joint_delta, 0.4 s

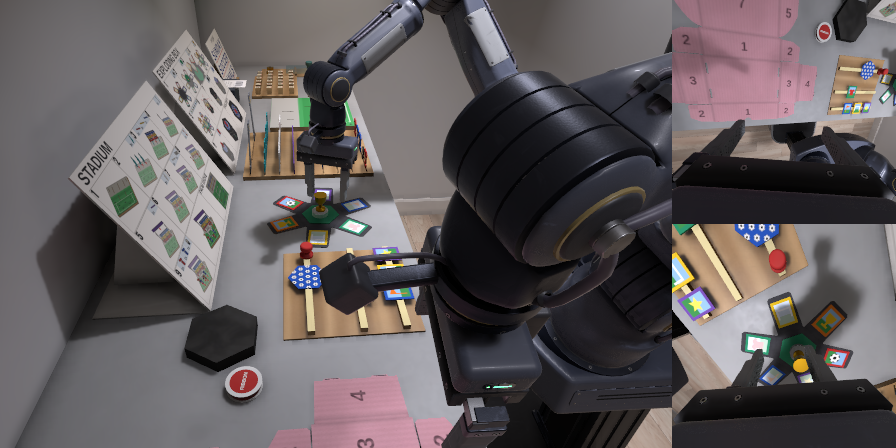R joints 19 29 32 103 -40 62 -37, 449 -205 85, 0 0 -100, 94 -34 0, 58. L joints 20 5 0 84 -5 89 -21, 383 371 254, 0 -26 -97, 0 -97 26, 110. Torso joints 443. Base. Camera 491 612 567, -6 -82 -57, -100 7 1

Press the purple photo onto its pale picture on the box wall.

R419481569631494475551500 L500500500499500501500500 B500500500
